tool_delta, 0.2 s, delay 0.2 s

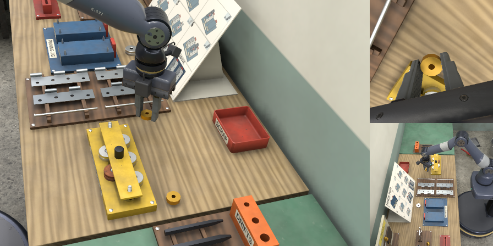R -22 659 823, -1 100 -1, 94 0 -34, 29. Base. Camera 719, 6 64 77, 99 -10 0

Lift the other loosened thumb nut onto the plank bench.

R502501539500501590471 B500500500
